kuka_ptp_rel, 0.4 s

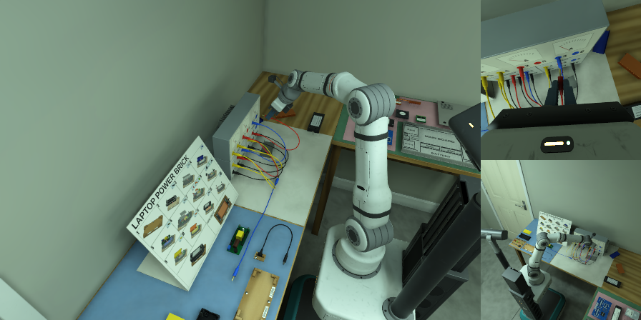R joints 48 16 97 25 45 -51, 505 -395 196, 49 -10 -87, -20 -98 0, 10. Torso joints 411. Base. Camera 225 673 965, 27 -68 -68, -94 -35 -1

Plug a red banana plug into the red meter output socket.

PTP_REL {A1 -3.97, A2 1.88, A3 4.73, A4 5.21, A5 -4.52, A6 -9.38}
GRIP(0.0)
